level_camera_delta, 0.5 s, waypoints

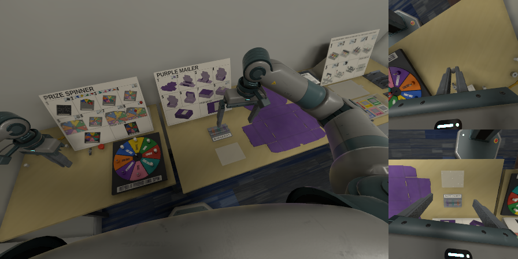R 172 498 372, 0 100 0, -99 0 -17, 128. L -563 621 232, -1 100 -10, -100 -1 5, 14. Base. Camera 1517, 0 83 55, 100 0 0

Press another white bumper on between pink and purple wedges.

R500500500 L706500489500502499486 B500500500
